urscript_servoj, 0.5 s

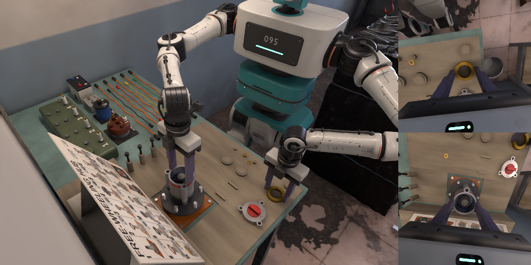R joints 86 3 -84 55 83 -90 57, 572 -9 972, 3 4 -100, 10 99 4, 67. L joints 69 56 -97 124 66 -77 66, 338 221 827, 0 0 -100, 9 100 0, 64. Torso joints 408. Base. Camera 919 358 1602, -56 -47 -68, -65 76 1
servoj([1.5093, 0.0577, -1.4578, 0.9562, 1.4541, -1.5740, 0.9896]) # right
rq_move(122) # right
servoj([1.2074, 0.9815, -1.6967, 2.1564, 1.1541, -1.3396, 1.1455]) # left
rq_move(128) # left
set_torso([0.408])
set_base([0.000, 0.000, 0.0000])

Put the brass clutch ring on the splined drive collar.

servoj([1.5291, 0.2713, -1.4565, 1.3937, 1.5036, -1.6207, 1.2145]) # right
rq_move(202) # right
servoj([1.2159, 0.9877, -1.6911, 2.1658, 1.1650, -1.3466, 1.1443]) # left
rq_move(150) # left
